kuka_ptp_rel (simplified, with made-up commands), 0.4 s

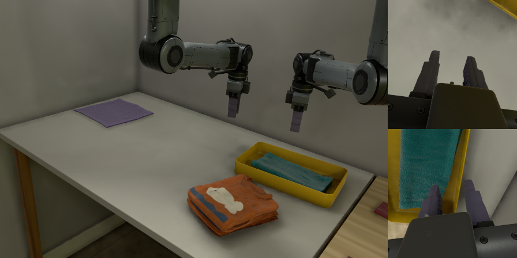R joints -12 6 -23 100 -5 -87 -61, 323 -115 156, 0 0 -100, 100 -1 0, 34. L joints -7 3 -25 95 3 -88 -69, 355 103 157, 0 0 -100, -100 0 0, 36. Torso joints 708. Base. Camera -848 -94 612, 88 25 -40, 30 -95 6

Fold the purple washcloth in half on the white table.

SET_base({forward 11.5, left 5.5, turn_left 2.82})
